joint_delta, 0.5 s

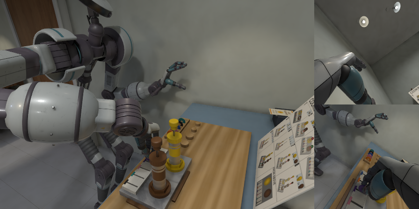R joints 125 70 -114 117 120 -48 -61, 558 -236 103, -1 4 -100, -1 100 4, 0, tips 22 49 153, 33 67 154, 9 67 154. L joints -9 13 17 141 12 21 5, 477 313 249, 100 -1 -2, -2 9 -100, 119, tips 21 14 152, 30 -130 154, 6 -130 154. Torso joints 422. Base. Camera 876 -690 543, -47 79 -40, 87 49 -5

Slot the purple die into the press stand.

R490494500497496509499500t502521492i498490496m499490495 Lt500500500i500500500m500500500
